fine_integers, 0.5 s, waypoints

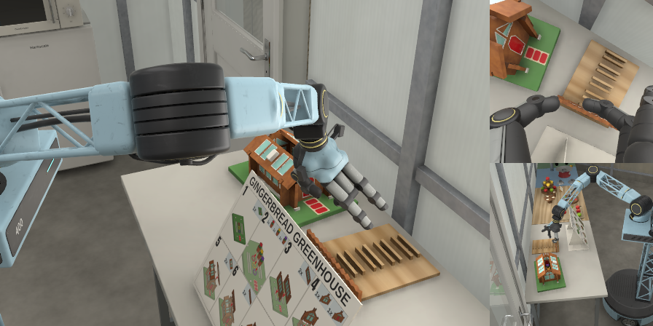R 765 204 144, 25 18 -95, 70 -71 5, 37, tips 0 -31 158, 30 125 157, 0 29 160, -30 125 157. Camera 550 -838 879, 2 86 -52, 100 -4 -2
76549,20425,14440,-28063,-11691,-4654,3693,0,-3139,15774,3034,12497,15678,0,2884,15988,-3034,12462,15676

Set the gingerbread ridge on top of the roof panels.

76641,16030,12054,-23089,-18112,-4504,3751,0,-3128,15779,3034,12541,15634,0,2925,15977,-3034,12555,15712
